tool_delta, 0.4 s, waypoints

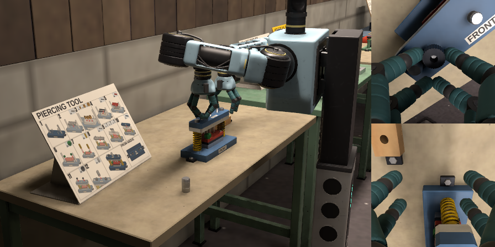R 151 545 1936, 0 100 0, 85 0 -53, 66, tips 19 -41 131, 19 41 131, -19 41 131, -19 -41 131. L 58 506 1709, 1 100 -1, 97 -1 24, 21, tips 19 19 130, 19 -18 131, -19 -7 127, -19 6 127. Base. Camera 665, 0 30 95, 100 1 0

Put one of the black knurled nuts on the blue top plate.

R500500500500500500501i500501500m500500500r500500500 L501508495500500444504t500501500i500498500m500498500r500502500 B500500500
